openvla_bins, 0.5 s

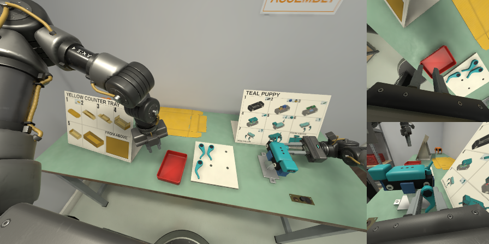R 489 126 609, -96 4 28, 14 -79 59, 28. L -115 102 513, -1 69 73, 90 -31 30, 25. Base. Camera 606, 0 -73 -68

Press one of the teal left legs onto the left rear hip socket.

121 127 129 144 124 129 44 128 128 128 128 128 128 59 128 128 128
